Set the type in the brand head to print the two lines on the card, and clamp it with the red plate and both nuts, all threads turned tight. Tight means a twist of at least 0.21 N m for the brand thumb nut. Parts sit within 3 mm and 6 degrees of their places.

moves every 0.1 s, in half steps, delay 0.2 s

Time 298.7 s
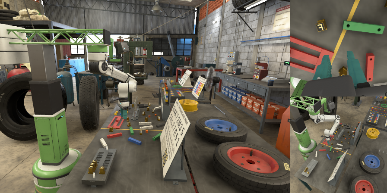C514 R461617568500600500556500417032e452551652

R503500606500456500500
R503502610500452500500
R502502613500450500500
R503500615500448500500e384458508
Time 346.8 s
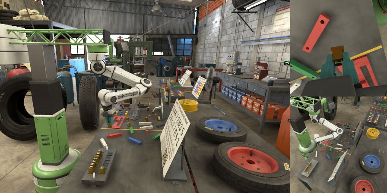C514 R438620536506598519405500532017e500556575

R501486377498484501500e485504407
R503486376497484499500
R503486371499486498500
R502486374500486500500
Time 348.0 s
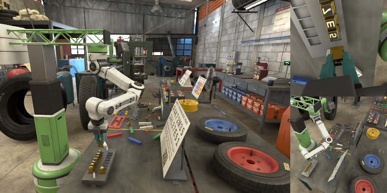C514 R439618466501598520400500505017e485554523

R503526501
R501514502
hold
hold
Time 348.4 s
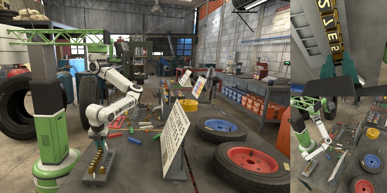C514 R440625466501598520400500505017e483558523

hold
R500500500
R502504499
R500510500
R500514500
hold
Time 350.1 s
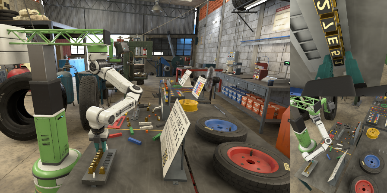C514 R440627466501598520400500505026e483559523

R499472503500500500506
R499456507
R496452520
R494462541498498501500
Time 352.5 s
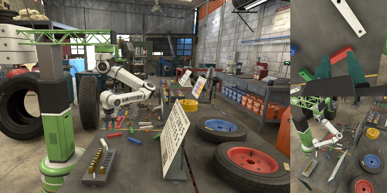C514 R447620520500599516400500502032e510561564

B530525500
B525521500
B518515501
B510508501
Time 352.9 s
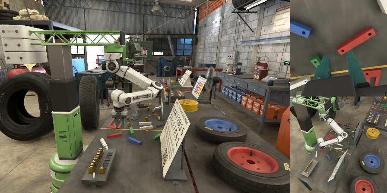C514 R461620530500599516400500502032e523561574

hold
hold
hold
R508488503
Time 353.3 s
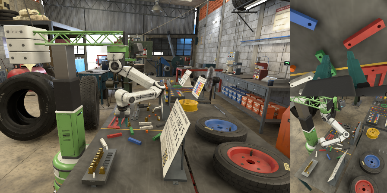C514 R463620532500599516400500502032e526561577

R516472505
R530450512e530438512
R542432517e539418521
R547422519e534430537
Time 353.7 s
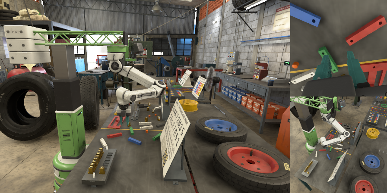C514 R467614533500599516400500502032e529555578

R546420522498498501500e525444550
R553424530e528420562
R561436543e525410579
R568460560500498500500e513436612
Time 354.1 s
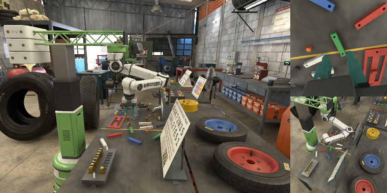C514 R478598538500599515400500501032e536540588

R570484579497498499500e495466645
R565504595497498499500e478478660
R557516608497498499500e457484666
R543522615e440486668
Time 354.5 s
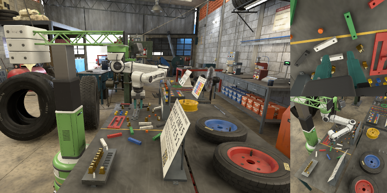C514 R492593554500599513400500499032e535530617

R530522619498498501500e420484664
R517518616498498501500e400502654
R510518611497498499500e377528645
R505518609e360538631
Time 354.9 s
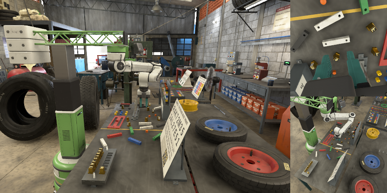C514 R499598579499599511400499498032e518528653

R501516611500498500500e344532617
R497516611500498500500e336518596
R494516610499498498500e329506578
R493516613497498499500e328492558
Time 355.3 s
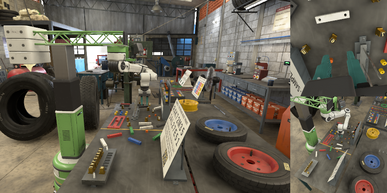C514 R500601603499600509400500497032e485534678

R494516614e340474541
R494518619498498501500
R496518623
R499520625499498498500
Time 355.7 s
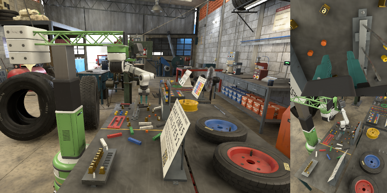C514 R498605628499600507400500496032e450530688

R505520624497498499500
R510518620
R519518616497498499500
R531520614
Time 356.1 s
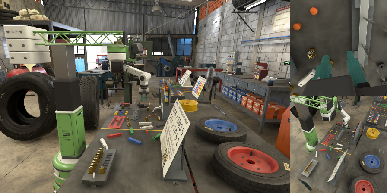C514 R499610654499600505400499494032e430524687

R542522613499498498500
R559522607497498499500
R574522597e561522506
R590522583500498500500e585522505
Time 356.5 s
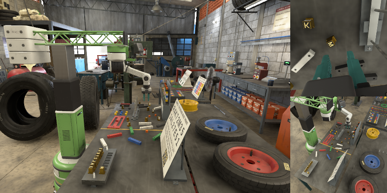C514 R508614679500600503400500493032e431527687

R601520570500498500500e598528501
R612518556497498499500e608530494
R619516542e620530486
R621514528499498498500e620526477
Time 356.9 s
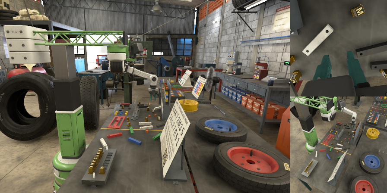C514 R529619695499600501400499491032e452533687

R615516517e623526469
R605518511
R591524504
R562524499
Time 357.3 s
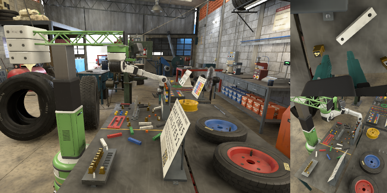C514 R550622700499600500400499490032e471537683

R531520496500500500500
R513510498
R505504497
hold
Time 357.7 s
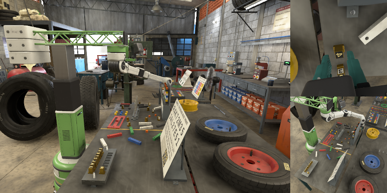C514 R561626701499600500400499490032e487542675

hold
hold
R497514499500504500500
R496530500500506500500
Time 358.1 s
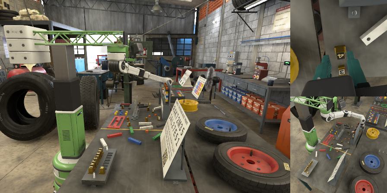C514 R561627700500600500400500490032e487542675

R495536498
R497532499500502500468
R500522500
R500512500
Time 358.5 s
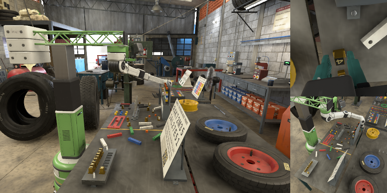C514 R560633700499600500400499493032e488546674

hold
hold
R500500500
hold
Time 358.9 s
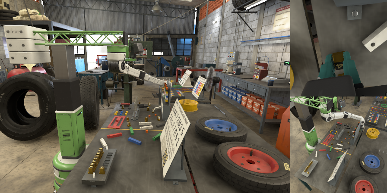C514 R560635700499600500400499493018e488547673

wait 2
R500488500
R499474498
R494456501e480468519
R482446500500504500500e467462528
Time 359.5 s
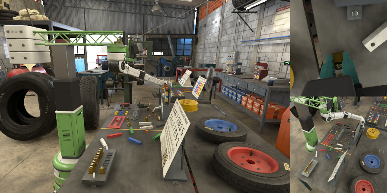C514 R561634700499600500400499493017e488546674

R453450501500510500500e439462539
R423462498500516500500
R400478491497520499500
R390490480498526501500e387482533
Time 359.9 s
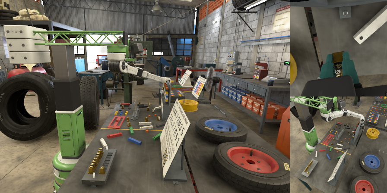C514 R554624700500600501400500498017e475538682

R388494463498530501500e387480524
R391494446498532501500e394480516
R404496427498534501500e410484508
R425494412498534501500e430486503
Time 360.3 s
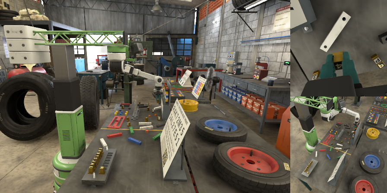C514 R531621695500600500402500518017e450534687

R446494395498532501500e461484502
R461494383500530500500
R477496384500528500500
R490496398498524501500
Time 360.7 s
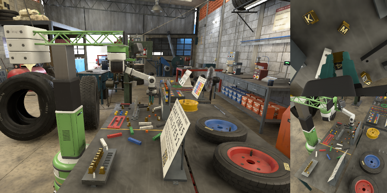C514 R516620675500600500409500541017e440531688

R500498422499516503500
R503498447500510500500
R502498472
hold
